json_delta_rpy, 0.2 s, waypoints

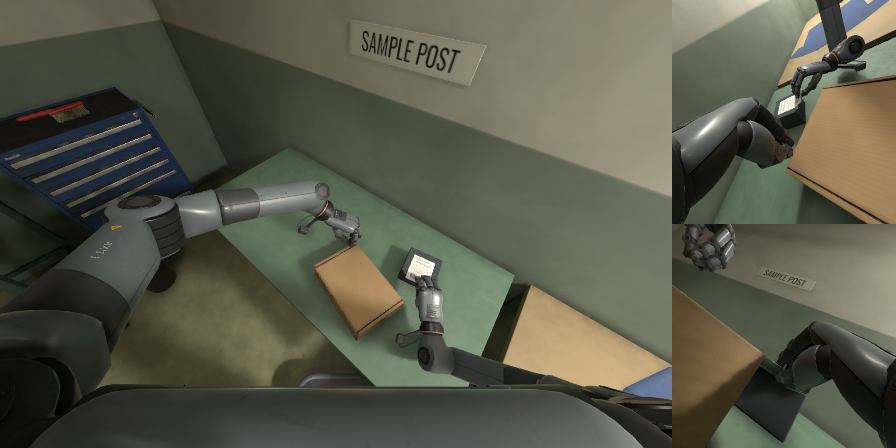R 434 -279 86, 86 -10 -51, 50 -8 86, 0, tips 17 41 123, 24 55 124, 6 54 124, -13 51 121. L 536 -44 178, -3 -17 -99, 14 98 -17, 0, tips 16 -41 123, 24 -52 124, 6 -51 125, -13 -51 121. Base. Head 0 52. Camera 125 0 800, 61 0 -79, 0 -100 0

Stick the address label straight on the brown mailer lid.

{"right": {"position": {"x": 1.1, "y": -1.0, "z": 4.7}, "rotation": {"roll": 0.1, "pitch": 0.1, "yaw": 0.0}, "thumb": {"thumb_x": 1.0, "thumb_y": 9.8, "thumb_z": -3.6}, "index": {"index_x": -0.9, "index_y": -7.2, "index_z": -2.8}, "middle": {"middle_x": 0.0, "middle_y": -3.4, "middle_z": -1.5}, "ring": {"ring_x": -0.2, "ring_y": -0.4, "ring_z": -0.5}}, "left": {"position": {"x": 0.2, "y": -0.1, "z": 0.0}, "thumb": {"thumb_x": 0.6, "thumb_y": -3.2, "thumb_z": -1.0}, "index": {"index_x": 0.0, "index_y": 2.6, "index_z": -1.0}, "middle": {"middle_x": 0.0, "middle_y": 0.9, "middle_z": -1.0}, "ring": {"ring_x": -0.4, "ring_y": 0.1, "ring_z": 0.0}}}
